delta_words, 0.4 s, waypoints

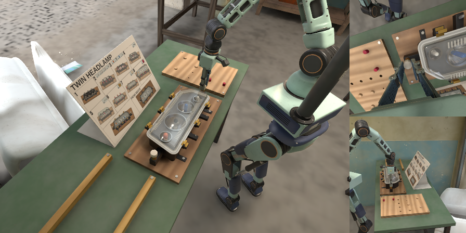R 188 682 842, -1 100 1, -48 0 -88, 25. Base. Camera 765, 5 74 67, 100 -6 0

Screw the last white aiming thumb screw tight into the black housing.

R down 3 tipaway 1 close 14 B500500500
